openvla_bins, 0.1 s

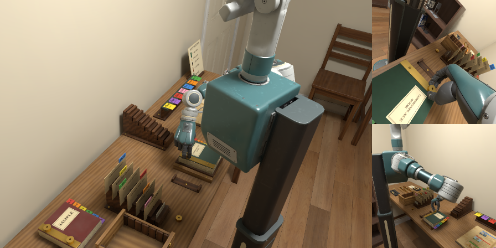R 6 119 1303, -7 79 61, -18 59 -79, 13, tips 16 31 125, 24 59 125, 7 60 125, -10 42 56, -22 41 51. Base. Camera 955, 9 -79 -60

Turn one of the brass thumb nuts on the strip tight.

128 128 127 124 154 149 0 128 128 128 128 128 128 128 128 128 128 128 128 128 128 128 128 128 128
